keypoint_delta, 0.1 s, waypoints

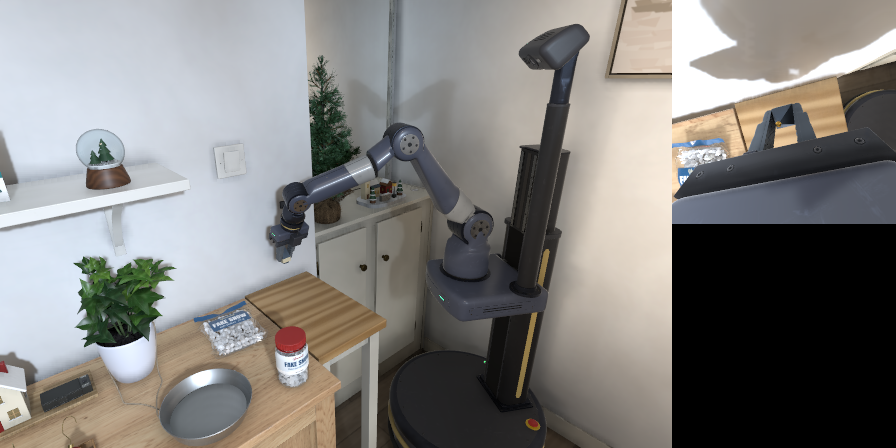R -174 535 1087, -26 93 27, 75 1 66, 27. Base. Camera 648, -1 37 93, 100 2 0

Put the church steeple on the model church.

R518477509521501518482500483 B500501500
